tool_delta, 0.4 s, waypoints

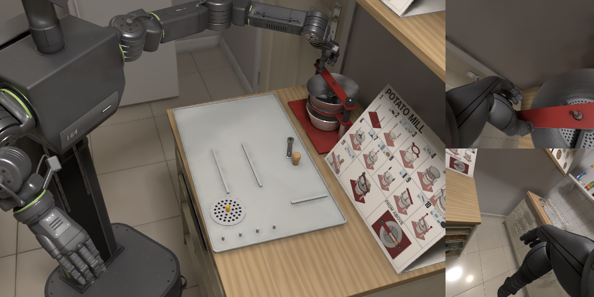R -252 694 429, 0 100 0, 84 0 -54, 81, tips 13 -10 103, 18 89 104, 3 90 105, -11 90 102, -24 88 86. L 344 827 1224, -1 100 0, -70 0 -72, 41, tips 12 -12 105, 18 -66 105, 3 -67 105, -11 -68 102, -23 -68 92. Base. Camera 1012, 0 70 71, 100 0 0

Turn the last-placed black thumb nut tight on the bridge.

R500498499500500500500 L460484500500500500499t500500500i500500499m500501500r500501500l500500500 B500500500
